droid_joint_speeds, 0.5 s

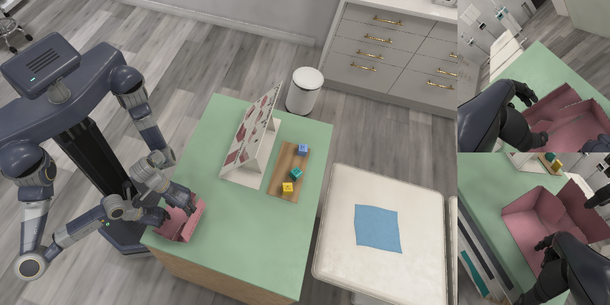R joints 50 56 -104 118 37 -65 31, 374 -44 18, -4 -3 -100, 72 69 -5, 68, tips 15 -12 123, 16 98 126, 6 43 74, -10 40 66, -22 39 59. L joints -21 38 -21 105 -21 -115 41, 469 25 145, 4 1 -100, -97 -25 -4, 54, tips 15 -12 124, 24 -82 125, 6 -81 125, -10 -41 66, -22 -40 59. Torso joints 576. Base. Camera 835 -185 1209, -30 42 -86, 79 61 2

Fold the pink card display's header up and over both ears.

[0.11, -0.13, -0.20, 0.27, -0.40, -0.26, 0.45, 0.26, 0.000, 0.000, 0.000, 0.000, 0.021, -0.004, 0.000, 0.000, 0.000, 0.000, 0.000, 0.000, 0.000, 0.000, 0.000, 0.00, 0.59, 0.72, -1.08, 0.21, 0.18, -0.46, 0.25, 0.000, 0.007, 0.000, 0.000, -0.009, 0.000, 0.000, -0.011, 0.001, 0.000, 0.002, 0.000, 0.002, 0.002, 0.002, 0.000, 0.000, 0.000, 0.000]
